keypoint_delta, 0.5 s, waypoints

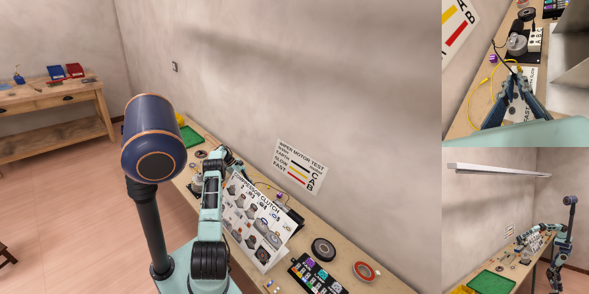R 229 948 903, 67 65 -35, -48 3 -88, 11. Base. Camera 1048, 3 59 81, 100 -5 0

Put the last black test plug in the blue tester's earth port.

R501512501497500495502500504 B500500500
